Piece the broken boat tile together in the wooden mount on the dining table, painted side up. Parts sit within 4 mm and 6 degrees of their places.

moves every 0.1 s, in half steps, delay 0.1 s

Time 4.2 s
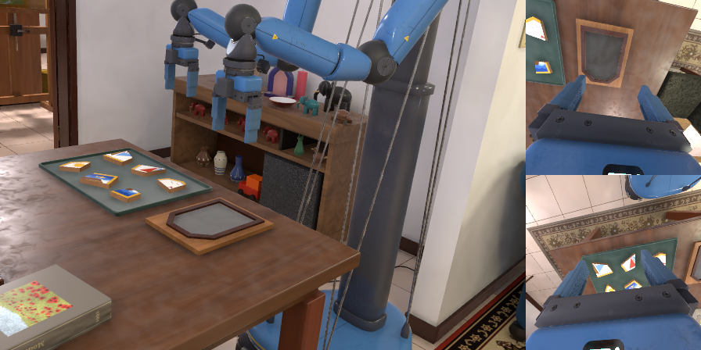C520 R447587647500600500570500428094e523553651 L491583534500600500570500428094e566540559

hold
B500496504
B502485515
B504472528
B506462537
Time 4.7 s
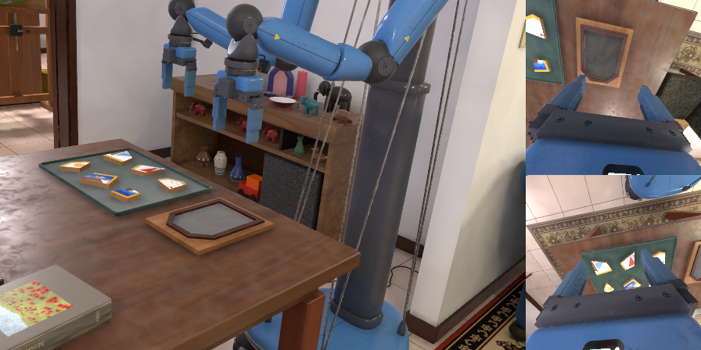C520 R444587645499600500572501431094e521553651 L492583533499600500572501431094e565540560

B506458541
B506459540
B504467532
B503481520
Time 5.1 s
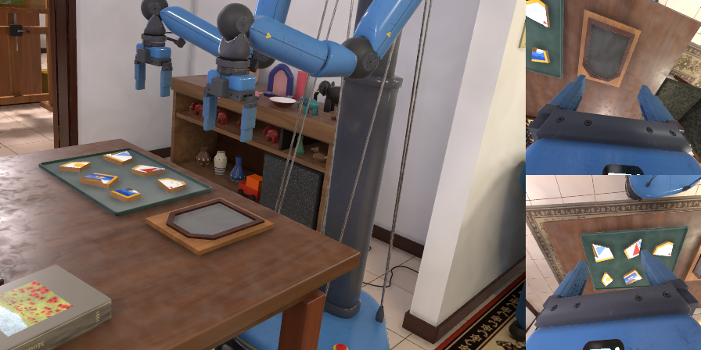C520 R426588640500600500580500440094e504553653 L487583534500600500580500440094e559540568

hold
R513492494
hold
L502498501
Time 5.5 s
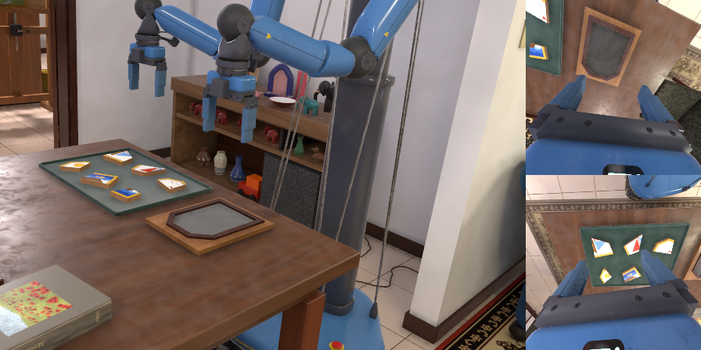C520 R425587636500600500581500442094e499553653 L488583532500600500581500442094e557540570

hold
hold
hold
hold
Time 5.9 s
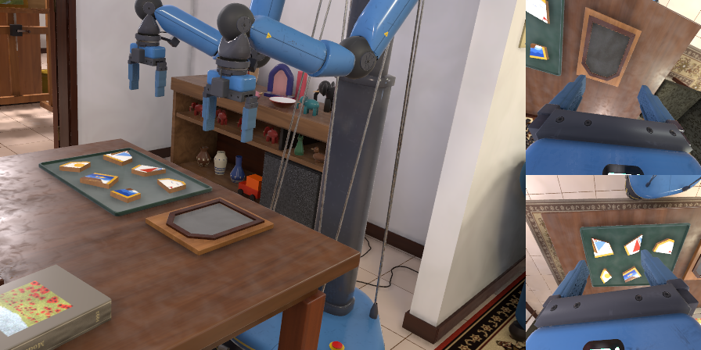C520 R424588637500600500581500442094e499553653 L487583533500600500581500442094e557540570

hold
hold
R496502500500500500468 L505498496
R486506496500498500500 L507494488499496502500
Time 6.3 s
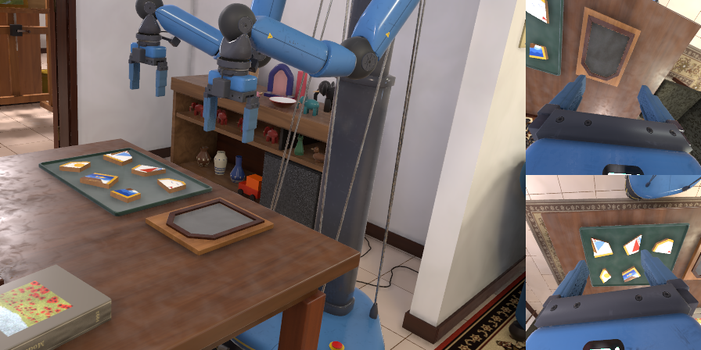C520 R425587637500600500581500442094e499553653 L488583532500600500581500442094e557540570

R466514487500494500500 L521488468497490505500
R447520475500492500500 L542480446494484510500
R428524464500488500500 L568470424490476513500
R416528454499484502500 L589462413489472514500
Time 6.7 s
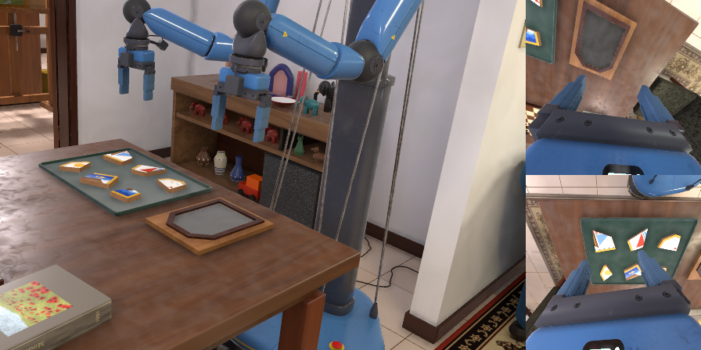C520 R416591633501600500584500446077e493552652 L495580524494600496586503450094e561542569

R411526449499484502500 L602456414486470515500
R414522449499484502500 L612452422485468514500
R419518449499482502500 L616452434486468512500
R426514451499484502500 L613452447486470512500
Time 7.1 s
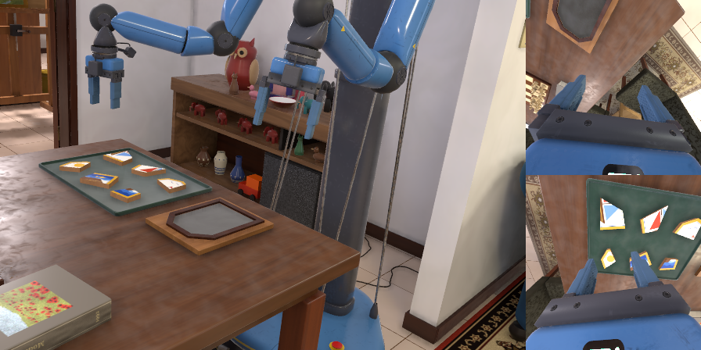C520 R396597622501600500590499457062e475545646 L518570505485597484595510471094e574547568

R443506459501486503500 L597458462485474510500
R460502469501490503500 L577468476488480504500
R476500481499494502500 L548480487493488503500
R487500490 L523490493497494501500
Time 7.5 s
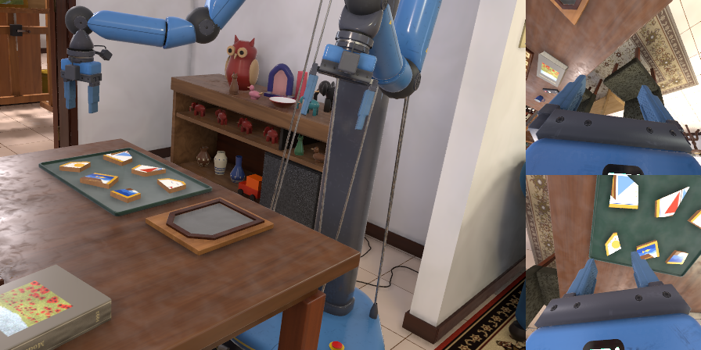C520 R385599614500600501594500465062e461537639 L538561497482594472598515486094e584549570

hold
hold
hold
hold
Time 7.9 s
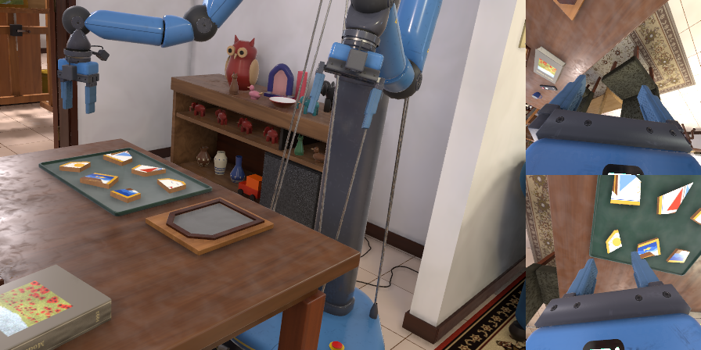C520 R384599613500600500594500466062e460536639 L539561497482594471598515488094e584550571

hold
hold
hold
R499498502
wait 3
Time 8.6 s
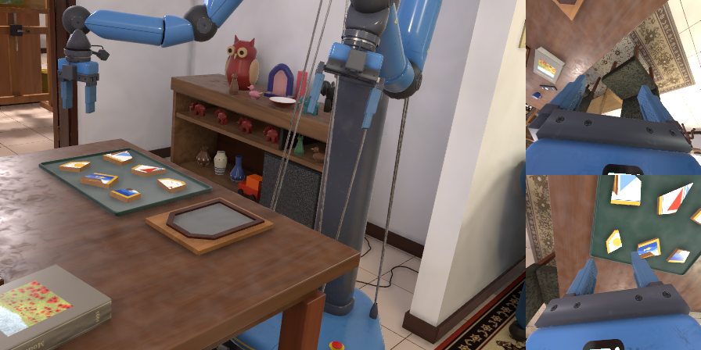C520 R384599613500600500594500466062e460536639 L539561497483594471598515488094e584550571

R500502500 L502502501
R500512500e500512500 L502512501e502514501
R502526501e500530500 L500528500e500530500
R502540501e500540500 L500540500e502540501
R500550500e498540499 L500548500e504542505
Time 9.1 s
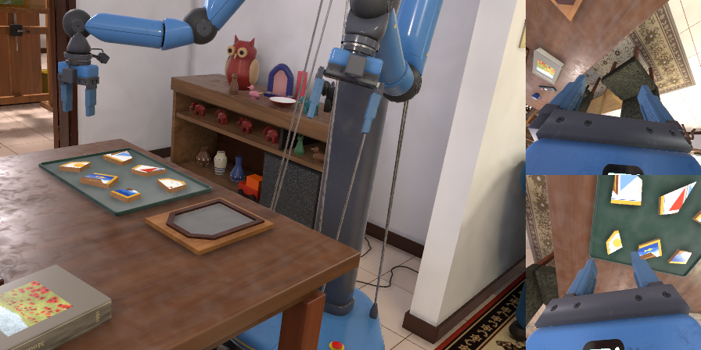C520 R384602614500600500594500466062e460539639 L540564497483594471598515488094e585553571

R498548499e498538499 L500548500e504542505
R500540500e498540499 L500540500e502540501
R502536501e500540500 L500536500e500540500
R502538501e500540500 L500536500e500540500
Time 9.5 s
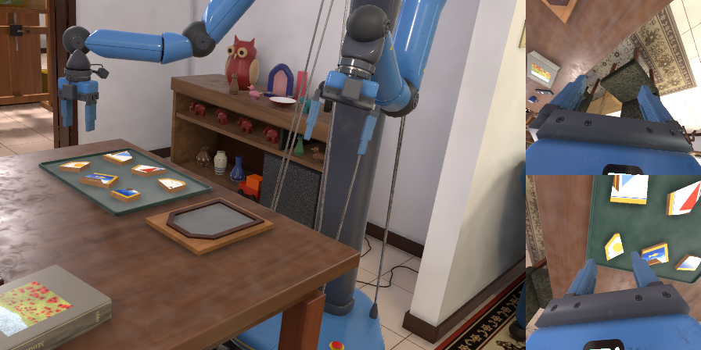C520 R384612613500600500594500466062e460548639 L539575497483594471598515488094e585562572

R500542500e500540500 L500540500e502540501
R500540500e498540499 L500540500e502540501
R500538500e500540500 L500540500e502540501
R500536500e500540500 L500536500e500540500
